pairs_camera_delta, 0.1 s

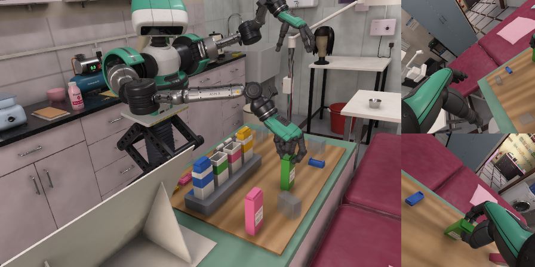R 259 69 864, 9 91 40, 80 17 -57, 21, tips 16 30 124, 24 66 125, 6 65 125, -10 41 57, -22 41 51. L 342 -313 1081, 9 91 40, -79 -18 58, 96, tips 15 12 123, 21 -106 124, 4 -106 125, -13 -107 122, -28 -104 102. Base. Camera 546, -9 -91 -40

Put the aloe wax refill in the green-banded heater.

R: position x=-1 y=-7 z=-3 grip=-15 thumb thumb_x=+2 thumb_y=+19 thumb_z=-6 index index_x=-1 index_y=-9 index_z=-2 middle middle_x=-1 middle_y=-10 middle_z=-4 ring ring_x=+0 ring_y=+0 ring_z=+0 little little_x=+0 little_y=+0 little_z=+0 | L: position x=+0 y=+0 z=+0
